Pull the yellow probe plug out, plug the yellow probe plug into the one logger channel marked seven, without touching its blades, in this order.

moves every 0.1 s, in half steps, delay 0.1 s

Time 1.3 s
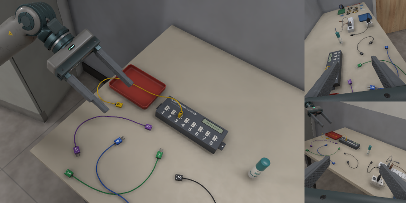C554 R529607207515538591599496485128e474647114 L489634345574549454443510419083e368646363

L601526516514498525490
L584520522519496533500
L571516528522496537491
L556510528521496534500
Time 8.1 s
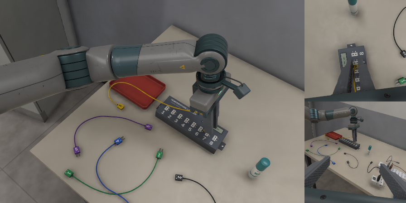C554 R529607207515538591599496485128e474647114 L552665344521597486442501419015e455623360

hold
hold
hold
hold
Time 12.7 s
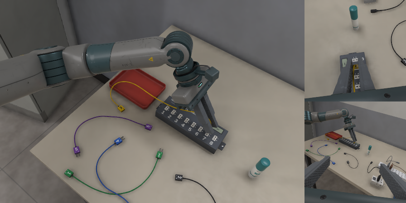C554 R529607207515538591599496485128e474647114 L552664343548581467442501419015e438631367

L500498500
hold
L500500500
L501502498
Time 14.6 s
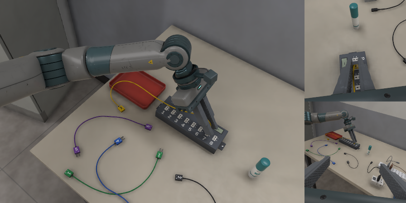C554 R529607207515538591599496485128e474647114 L553667343548581466442501418015e437632366

L498520499
L498522499
L500500500500500500500
L498500499501500503500
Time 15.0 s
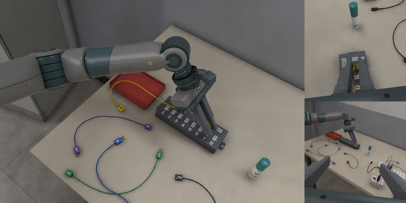C554 R528607207515538591599496485128e474647114 L552668343549580466442501419015e437633366

hold
hold
hold
hold
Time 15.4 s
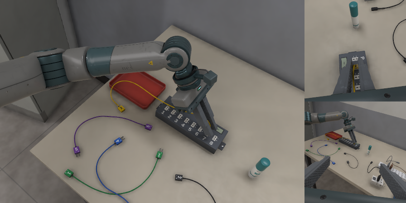C554 R529607207515538591599496485128e474647114 L552668343548581466442500419015e437632366

L498498499502500501500
L498496499
hold
hold
hold
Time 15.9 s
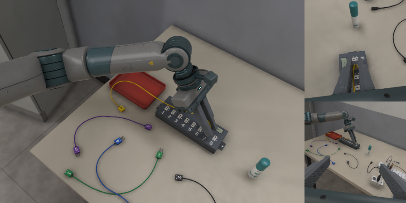C554 R529607207515538591599496485128e474647114 L553668343548581466442501419015e437632366

hold
hold
L498498499502500501519
L498500499
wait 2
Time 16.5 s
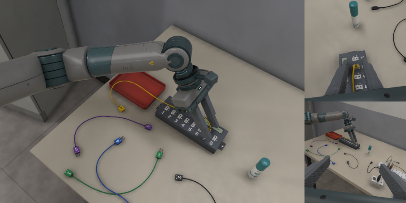C554 R529607207515538591599496485128e474647114 L552668343548582467442501419034e437632366

L494494500
L490486503
L482470508
L477458515500500500504
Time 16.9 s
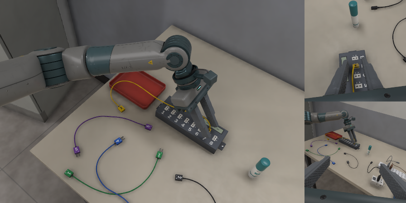C554 R529607207515538591599496485128e474647114 L552667344547582467442501419034e437632367

L472446517
L469438518500500500514
L469426518
L469420518500500500509
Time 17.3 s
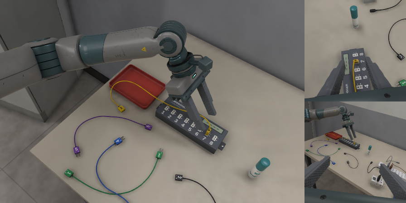C554 R529607207515538591599496485128e474647114 L547658347548582467442501419052e434628370

L473424515
L476434512500500500503
L484450509
L490466505
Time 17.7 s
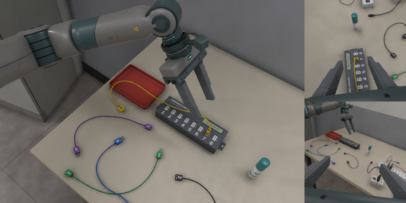C554 R529607207515538591599496485128e474647114 L543645350548582468442501418064e431621375

L494482500
L496492499
hold
hold
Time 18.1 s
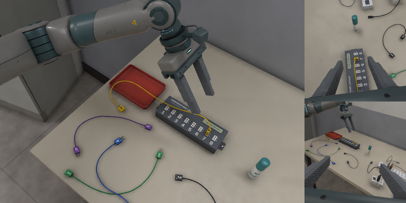C554 R529607207515538591599496485128e474647114 L542642350548582467442501418064e431619375

hold
hold
hold
hold
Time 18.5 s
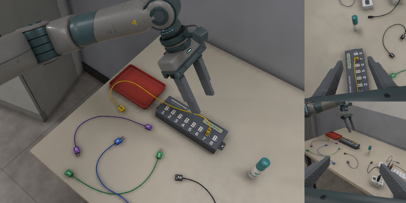C554 R529607207515538591599496485128e474647114 L542642350548582467442501418064e431619376

hold
hold
hold
hold
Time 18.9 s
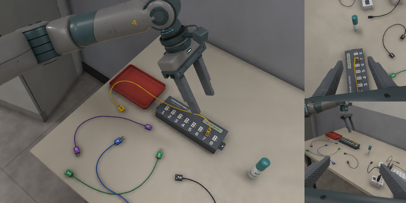C554 R529607207515538591599496485128e474647114 L542642350548582467442501418064e431619376

done
